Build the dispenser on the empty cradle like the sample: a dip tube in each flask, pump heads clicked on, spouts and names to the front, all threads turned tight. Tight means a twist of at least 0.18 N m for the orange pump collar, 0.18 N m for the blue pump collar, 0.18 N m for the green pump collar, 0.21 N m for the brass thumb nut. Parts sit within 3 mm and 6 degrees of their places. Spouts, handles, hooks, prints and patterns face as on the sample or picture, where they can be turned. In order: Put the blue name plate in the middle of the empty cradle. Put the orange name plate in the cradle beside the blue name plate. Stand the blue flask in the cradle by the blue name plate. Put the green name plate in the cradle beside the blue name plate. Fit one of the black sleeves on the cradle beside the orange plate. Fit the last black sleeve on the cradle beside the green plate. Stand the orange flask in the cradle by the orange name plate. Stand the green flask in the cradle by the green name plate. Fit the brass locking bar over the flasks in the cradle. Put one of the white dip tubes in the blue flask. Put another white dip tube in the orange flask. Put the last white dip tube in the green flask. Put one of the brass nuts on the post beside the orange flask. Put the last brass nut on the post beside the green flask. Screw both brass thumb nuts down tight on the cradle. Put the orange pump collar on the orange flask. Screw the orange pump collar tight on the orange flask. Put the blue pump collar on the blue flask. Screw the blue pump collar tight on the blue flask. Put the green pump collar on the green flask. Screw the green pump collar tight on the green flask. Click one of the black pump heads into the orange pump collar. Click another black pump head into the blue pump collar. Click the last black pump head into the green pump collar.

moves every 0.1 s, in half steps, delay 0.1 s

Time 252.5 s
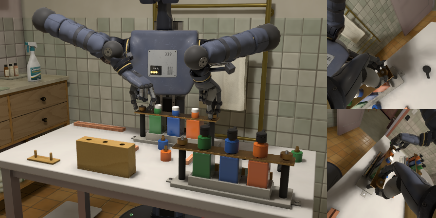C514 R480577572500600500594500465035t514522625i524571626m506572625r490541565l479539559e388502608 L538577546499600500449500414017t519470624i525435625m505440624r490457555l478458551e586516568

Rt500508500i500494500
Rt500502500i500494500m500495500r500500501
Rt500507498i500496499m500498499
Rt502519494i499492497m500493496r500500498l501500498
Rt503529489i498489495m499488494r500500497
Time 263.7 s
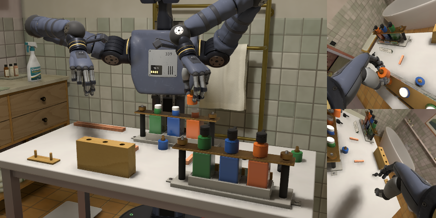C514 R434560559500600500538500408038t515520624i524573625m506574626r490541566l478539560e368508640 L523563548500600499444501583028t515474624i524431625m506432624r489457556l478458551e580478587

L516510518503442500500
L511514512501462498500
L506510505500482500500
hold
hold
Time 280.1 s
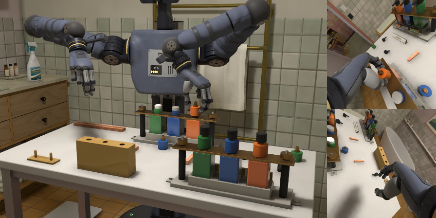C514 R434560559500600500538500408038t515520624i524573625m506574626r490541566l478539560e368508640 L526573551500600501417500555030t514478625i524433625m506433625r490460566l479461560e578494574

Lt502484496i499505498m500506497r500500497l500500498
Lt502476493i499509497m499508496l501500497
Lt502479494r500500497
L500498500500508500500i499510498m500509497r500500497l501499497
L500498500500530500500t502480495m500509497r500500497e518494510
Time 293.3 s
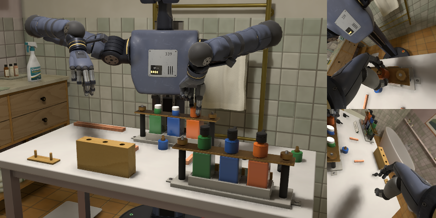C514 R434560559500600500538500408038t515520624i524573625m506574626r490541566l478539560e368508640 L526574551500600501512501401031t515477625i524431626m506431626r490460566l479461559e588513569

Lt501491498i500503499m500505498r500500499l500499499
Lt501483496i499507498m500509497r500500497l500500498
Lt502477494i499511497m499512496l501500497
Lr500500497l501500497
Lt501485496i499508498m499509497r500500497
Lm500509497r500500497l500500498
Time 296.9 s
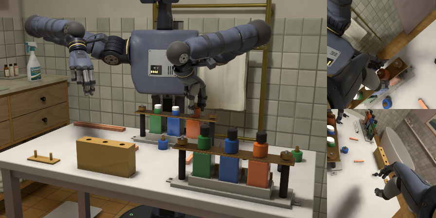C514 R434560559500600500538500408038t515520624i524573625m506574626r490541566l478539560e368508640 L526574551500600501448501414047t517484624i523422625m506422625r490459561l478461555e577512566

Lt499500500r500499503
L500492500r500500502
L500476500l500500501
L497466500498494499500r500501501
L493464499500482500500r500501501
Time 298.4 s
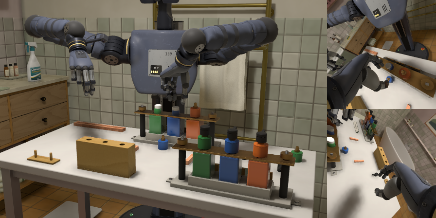C514 R434560559500600500538500408038t515520624i524573625m506574626r490541566l478539560e368508640 L509565548501600501558500418047t515484624i523422626m506422625r490460566l479461559e584510569

L465536495499428502500e531504512
L465552495500430500500e522498511
L468570498500438500500e512504504
L476588498499452502500e504514498
L486586499499470502500e498520493
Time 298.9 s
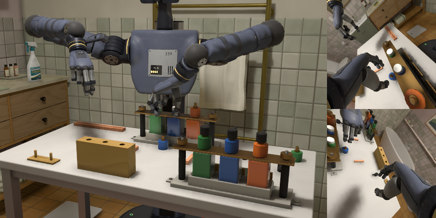C514 R434560559500600500538500408038t515520624i524573625m506574626r490541566l478539560e368508640 L500579547500600501595500468047t515484624i523422626m506422625r490460566l479461559e590512570

L494564501497486500500
L499538502
hold
hold
hold
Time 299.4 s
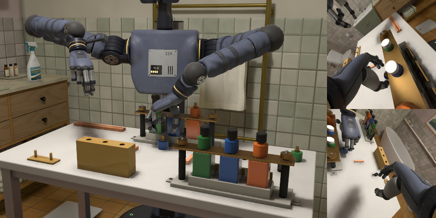C514 R434560559500600500538500408038t515520624i524573625m506574626r490541566l478539560e368508640 L499591547500600500597500478047t515484624i523422626m506422625r490460566l479461559e589516569

L503514503
L503528505500502500500
L502540504
L500542500
L500536500e494514495
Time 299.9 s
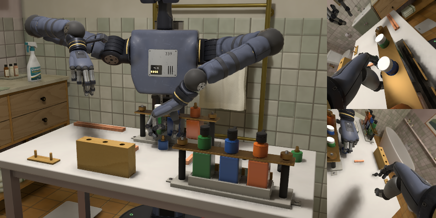C514 R434560559500600500538500408038t515520624i524573625m506574626r490541566l478539560e368508640 L499597548500600500597500477047t515484624i523422626m506422625r490460566l479461559e589519568

L502524501e497508497
L500510500e498504499
L500502500
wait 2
Lt500492500i500509500m500508500
Lt500488500i500512500m500512500
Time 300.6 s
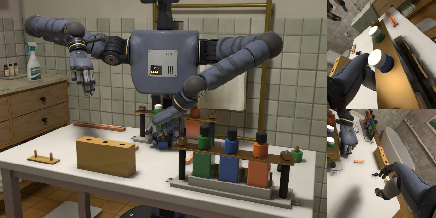C514 R434560559500600500538500408038t515520624i524573625m506574626r490541566l478539560e368508640 L499602547500600500597500477047t515484624i523423626m506422625r490460566l479461559e588522568

Lt500495500i500505500m500505500
Lt500495499i500502499m500502499r500500499
Lt500491498i500503499m500503499r500500497l500499498
Lt501485496i500507498m500507498l501500497
L500492500t501487497r500500497l501499497
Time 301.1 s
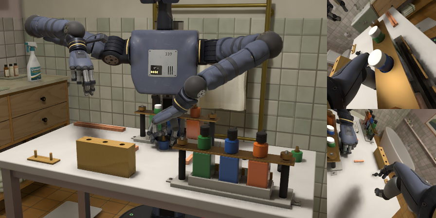C514 R434560559500600500538500408038t515520624i524573625m506574626r490541566l478539560e368508640 L499602547500600500597500477029t515474624i523432625m506430625r490460564l478461558e588522568

L500476500i499506499m500507498r500500497l501499498
L499456502i499506499r500500497l501500498
L500438503r500500497l500500498e507464511
L502422501500494500500r500500497l500500498e512452517
L503406500500486500500e517444524
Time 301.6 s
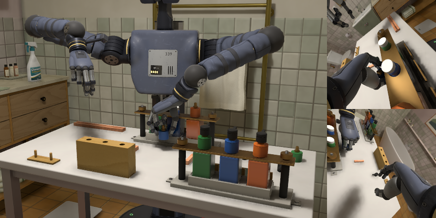C514 R434560559500600500538500408038t515520624i524573625m506574626r490541566l478539560e368508640 L499591548500600500597500477028t515474624i524432625m506430625r490460560l479460555e589517569

L505402504500470500500r500499497l500499498e521430535
L506406508500452500500e522416546
L511422512500440500500e518416554
L511440512500434500500r499499499l500499499e514426553
L510458510500430500500e498422553
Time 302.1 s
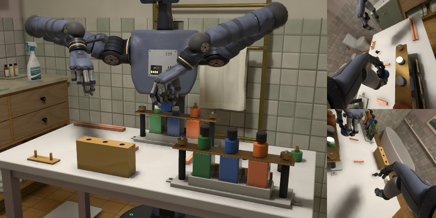C514 R434560559500600500538500408038t515520624i524573625m506574626r490541566l478539560e368508640 L501567549500600499599500517028t515474624i524432625m506430625r490459557l479459552e595498580

L508470509503430500500e468400562
L507478511503430500500r500498499l500500499e435382573
L508484512500430500500e414386580
L510488510500430500500e423416566
L511494509500430500500e450458536
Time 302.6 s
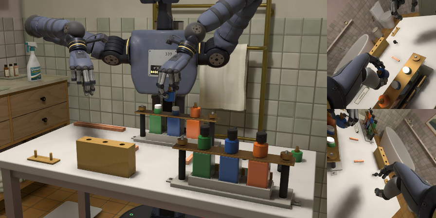C514 R433560559500600500538500408038t515520624i524573625m506574626r490541566l478539560e368508640 L504560552500600500568500573027t515474624i524432625m506430625r490457556l478458551e583471597

L512498507500430500500e472488506
L512500507502430501500e481502485
L510502510502428501500e479510472
L508506512500428500500e473518463
L507508511500428500500e469524456
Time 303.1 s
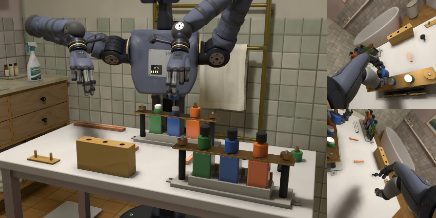C514 R434560559500600500538500408038t515520624i524573625m506574626r490541566l478539560e368508640 L507560555500600500509500600027t515474624i524432625m506430625r490457556l478458551e575466599

L510510510500428500500e467528452
L511512509501428498500e455520463
L512516510501428498500e449514474
L510514510500434500500e461524468
L506512508500448500500e479530462
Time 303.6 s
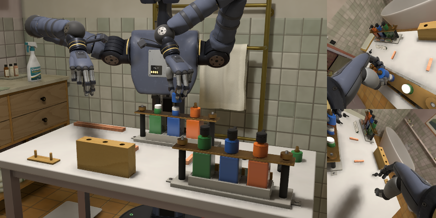C514 R434560559500600500538500408038t515520624i524573625m506574626r490541566l478539560e368508640 L509563557500600500444500583027t515474624i524432625m506430625r490457556l478458551e564472589

L505510504500466500500e488526470
L504506501501484498500e494514485
hold
hold
L497502500e499506494
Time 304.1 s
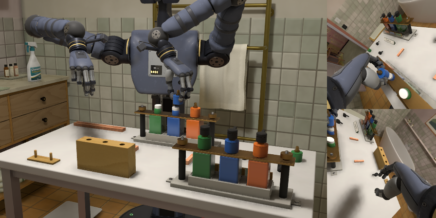C514 R434560559500600500538500408038t515520624i524573625m506574626r490541566l478539560e368508640 L510565558500600500428500569027t515474624i524432625m506430625r490457556l478458551e561477583

L497508497498500499500t502483496i499509498m500509497e497514487
L495510496497500497500t502481495m500510497e495518483
L495510496497504497500t502480494i499510497m499511496e497516485
L498508499498526499500
L502506501500550500500
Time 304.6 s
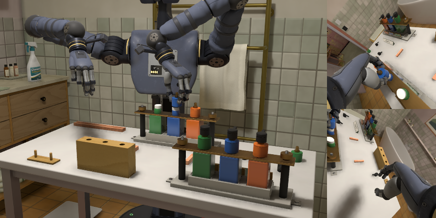C514 R434560559500600500538500408038t515520624i524573625m506574626r490541566l478539560e368508640 L509567557502600498430502572027t516473624i524433625m506431625r490457556l478458551e560481580

L501506506500562500500
L501506506499564502500t502483496i498508498m500509497
L499506504499564502500t502481495i498509498m500510497e559508507
L499508502500562500500
L500510500500562500500
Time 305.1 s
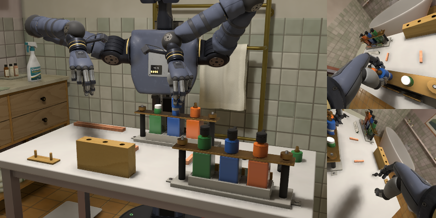C514 R434559559500600500538500408038t515520624i524573625m506574626r490541566l478539560e368508640 L509568558500600497481503598027t516473624i523433625m505431625r490457556l478458551e574482581

L503512500500564500500i499511497m500511496
L507514501500564500500e574530514
L509518502501562498500e571532517
L506518505501562498500t499481495e567536516
L503520505501564498500e560536515
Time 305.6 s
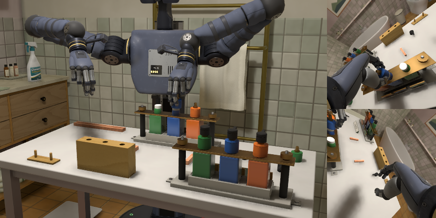C514 R434560559500600500538500408038t515520624i524573625m506574626r490541566l478539560e368508640 L509569558499600496539504592026t518473624i524433625m505431625r490457556l478458551e593489584

L503520503500564500500e554544510
L503510497502562501500e551548508
L503508500503562500500
L504510501500562500500t499480494i499509498
L504510498500560500500
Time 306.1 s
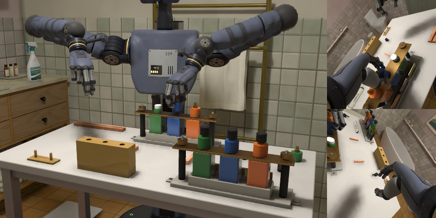C514 R434559559500600499538500408038t515520624i524573625m506574626r490541566l478539560e368508640 L510571559498600497584503554026t517474624i524434625m505432624r490457556l478458551e606499587

L504508498503560500500
L504508498503564500500e513574477
L504510498503570500500e508596468
L506510499503576500500t498480494m501509498e492592462
L506510499503590497500
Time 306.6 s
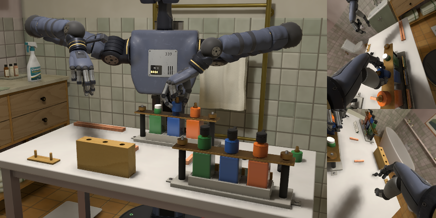C514 R434560559500600500538500407038t515520624i524573625m506574626r490541566l478539560e368508640 L510572559496600498600504496025t517473624i524435625m505432624r490457556l478458551e610514584

L504510498503600497500
L504510498503604497500e431528446
L507510498501604498500e421516448
R504500498 L505510497501606498500e411508451
L504510495501606496500e405502456
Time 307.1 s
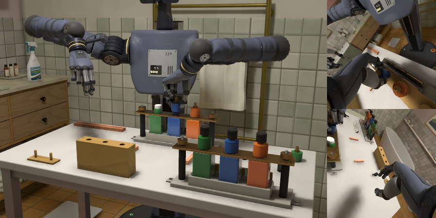C514 R433560559500600499538499407038t515520624i524573625m506574626r490541566l478539560e368508640 L511572558496600501557503418025t515473624i524435625m506431625r490457556l478458551e596525571

R501500498 L503510497501604496500e407490465
L501508496501604496500m501512496e411490474
L498508496498606496500e410476481
L498508496498600496500e420444494
L500508497498580496500e437430505
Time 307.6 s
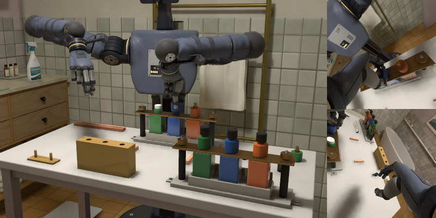C514 R434560559500600500538500408038t515520624i524573625m506574626r490541566l478539560e368508640 L510572557498600502463502407025t514473624i524436625m506431624r490457556l478458551e572522563

L501504498500558497500e456440510
L500498500500530500500t502484495i498505498m500510497
Lt502487497i498504499m500509498
hold
L502498501500500497500
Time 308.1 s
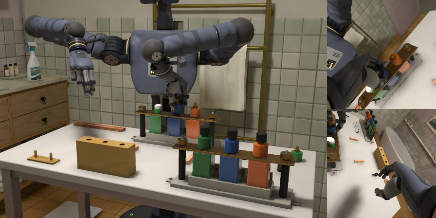C514 R434560559500600500538500408038t515520624i524573625m506574626r490541566l478539560e368508640 L510573557500600502434502425026t514473624i524435625m507430625r490457556l478458551e563511564

L500498500i499505498
Lt502486496
Lt502491498i499503499m500506498
L502498501502498501500t500498500i500501500m500502500
L502498501502496501500t500501500i500499500m500499500
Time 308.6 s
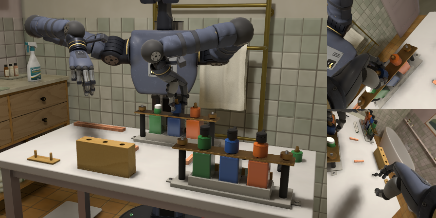C514 R434560559500600500538500408038t515520624i524573625m506574626r490541566l478539560e368508640 L510573557501600502434502425026t514474624i524434625m507430625r490457556l478458551e562511564

L500500500500492500500t500502500i500498500m500498500
L500500500498484499500t500503500i500496500m500496500
L500500500498466499500t500505500i500493500m500495500r500501501l500500501e513496503
L500500500500446500500i500493500r500502504l500501504
L502500501500422500500t501503500m500499500r500501503l500501503e543496507
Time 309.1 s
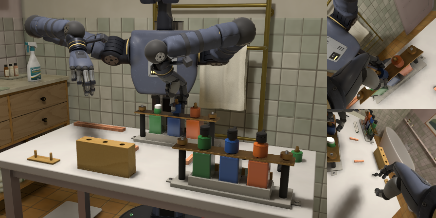C514 R434560559500600500538500408038t515520624i524573625m506574626r490541566l478539560e368508640 L510573557501600502450502414037t514478624i524429625m507425626r490457556l478458551e564511564

L502500501498406499500i500498500m500501500r500502506l501502505
L502498501498400499500t501501500r500500504l501500503e571496517
L502500501498400499500r500500504l500500503e584510520
L502500501498398499500r500500503l500500502
L500500500500398500500m499501499
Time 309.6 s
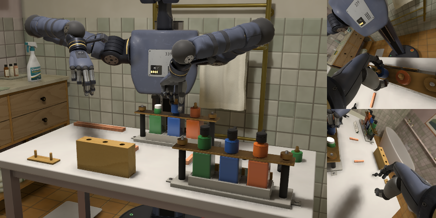C514 R434559559500600500538500408038t515520624i524573625m506574626r490541566l478539560e368508640 L510573557501600501536501407041t515481624i524425625m507425626r490459563l478460557e580511567

L500498500499400502500l501500501e580484544
L500498503497400500500r500500502l501500501e576486549
L500498503498398499500m500501500
L500498500500402500500
L500498500499410502500l500501501e522442546
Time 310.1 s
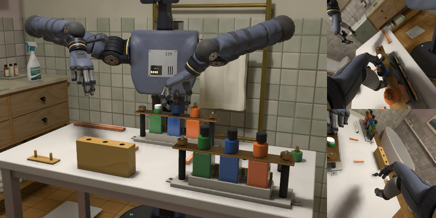C514 R434560559500600500538500408038t515520624i524573625m506574626r490541566l478539560e368508640 L511573557501600501597499475040t515481624i524425625m506426625r490459566l479460559e601509579

L499500502499418502500
L497498503500432500500e473408540
L497498503500448500500
L498500499500456500500
L500500500500458500500e449434525
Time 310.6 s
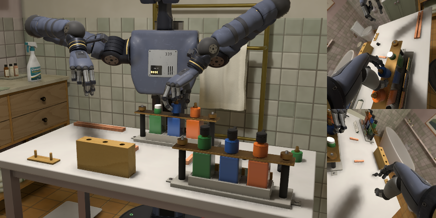C514 R434560559500600500538500408038t515520624i524573625m506574626r490541566l478539560e368508640 L510573558500600501593500538040t515481624i524425625m506426625r490459566l479461560e599488590

L502500501501458498500e467460515
L502500501501456498500e486488501
L500500500500450500500e504514488
L498498499499446502500e513534475
R500500500 L500498497499442502500e507542467
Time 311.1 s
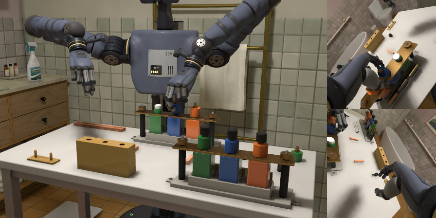C514 R434560559500600500538500408038t515520624i524573625m506574626r490541566l478539560e368508640 L510573558500600501569499573040t515481624i524425625m506426625r490459566l479461560e593480592

L498500499500426500500e488544451
L499500502500410500500e451526450
L497500500500400500500
L497500500501398498500
L499500502500398497500e390476480
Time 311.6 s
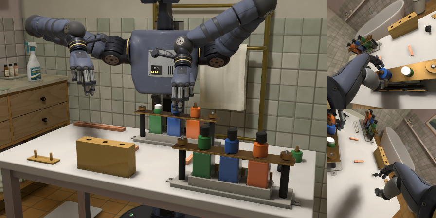C514 R434560559500600500538500408038t515520624i524573625m506574626r490541566l478539560e368508640 L510573558499600500497500600040t515481624i524425625m506426625r490459566l479461560e584487581

L500500503501400498500
L500500503501414498500
L502500501501436498500e443496494
L500500500500464500500
hold
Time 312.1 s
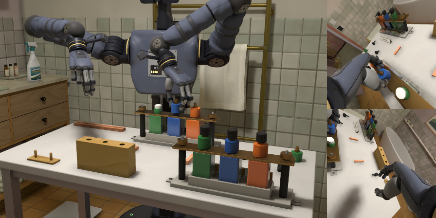C514 R434560559500600500538500408038t515520624i524573625m506574626r490541566l478539560e368508640 L510572558499600500429500571040t515481624i524425625m506426625r490459566l479461560e562484578

hold
hold
Lt500497500i500503500m500503500
Lt500489500i500511500m500510500
Lt500495500i500502500m500502500r500500499
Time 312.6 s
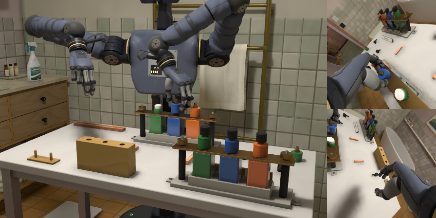C514 R434560559500600500538500408038t515520624i524573625m506574626r490541566l478539560e368508640 L510573558499600500428500569038t515480624i524427625m506427625r490459566l479461560e561483577

Lt501489498i499502500m500503499r500500497l500499498
Lt502483495i499503498m500504497l501500497
Lt502481494i499506498m500506497r500500497l501499497
L504500498500502500500t502478494i499509498m500509498r500500497l501499497
L504500498500520500500m500509498r500500497
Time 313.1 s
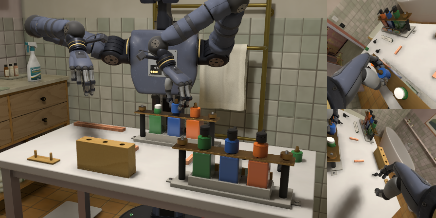C514 R433560559500600500538500407038t515520624i524573625m506574626r490541566l478539560e368508640 L510573558499600500428500570028t515475624i523432624m506432624r490459563l479460557e560484577

L503500497500544500500r500500497l500500498
L505500497500572500500t501479494r500500497l500500498
L504500498500592500500l500500498e584506514
L503502497499602502500r500499497l500499498
L501502498499604502500e612528521
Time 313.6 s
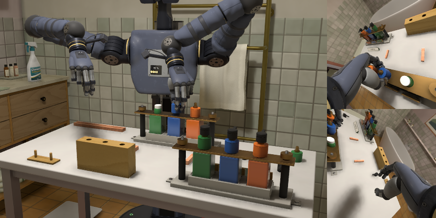C514 R434560559500600500538500408038t515520624i524573625m506574626r490541566l478539560e368508640 L510573558500600501479499598028t516475624i523432625m506433624r490459559l479460553e572484579

L503500500499604502500
L503500500498602499500t499479494r499499498l500499499e605540529
L501502498497592500500e577530529
L501502498499578502500e550512528
L503500500500572500500
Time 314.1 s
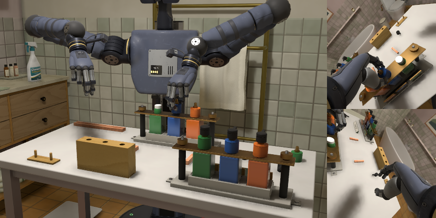C514 R434560559500600500538500408038t515520624i524573625m506574626r490541566l478539560e368508640 L510573558500600500563500577028t516475624i523432625m506432625r490458556l478458551e598492586

L501500498500566500500
L500500497500562503500e535558492
L501500498500562503500e539588480
L503500500499568502500e531602474
L501502498500574500500e512604466
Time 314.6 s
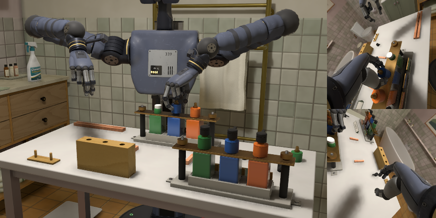C514 R434560559500600500538500408038t515520624i524573625m506574626r490541566l478539560e368508640 L510573558500600500596500527028t516474624i523431625m506432625r490458556l478458551e607503586

L501502498500582500500e490596461
L501502498500592500500
L501502498500600500500
L500502500500602500500
L500502500498602499500e421512451
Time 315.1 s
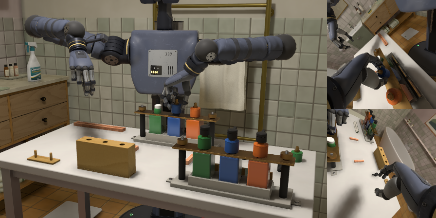C514 R434560559500600500538500407038t515520624i524573625m506574626r490541566l478539560e368508640 L510573558499600500585501447028t515474624i523431625m506431625r490458556l478458551e603524575

L502502501498604499500t500481494m499511496r500499500
L502500501498604499500e415498462
L503500500498602499500e413488468
L503502500498602499500
L502500501498604499500e421478482
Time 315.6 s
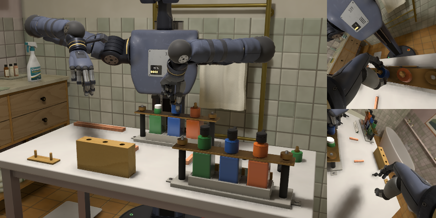C514 R434560559500600500538500408038t515520624i524573625m506574626r490541566l478539560e368508640 L510573558499600500505500400028t514474624i523431625m505431625r490457556l478458551e581525564

L500500500498600499500e430442494
L503500500498582499500e442426504
L503500500498562499500e458434510
L503500500500534500500
Lt502483496i500506499m500508498l500500499e490486502
